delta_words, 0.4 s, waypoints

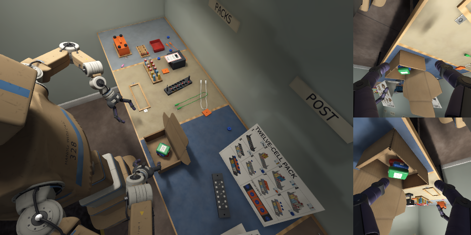R -112 877 247, 8 80 60, -99 0 13, 83, tips 0 -50 146, 0 49 147. L -252 877 524, 52 80 -30, 49 0 87, 83, tips 0 50 146, 0 -50 147. Base. Camera 1869, 3 86 50, 100 -3 0

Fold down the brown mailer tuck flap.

R right 1 near 1 open 1t500500500i500500500 L right 1 near 1 tipaway 0t500500500i500500500 B508444497
